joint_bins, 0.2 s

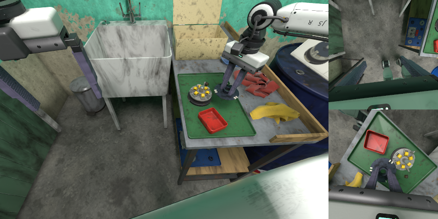R joints 112 64 -116 95 -81 83 102, 469 -385 109, 0 1 -100, 96 29 0, 31. L joints 116 35 -92 101 -67 98 -112, 419 135 259, 0 0 -100, 0 -100 0, 128. Torso joints 326. Camera 143 -21 490, 60 -18 -78, -28 -96 0

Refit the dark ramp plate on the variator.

124 97 128 103 139 124 132 40 128 128 128 128 128 128 128 255 128
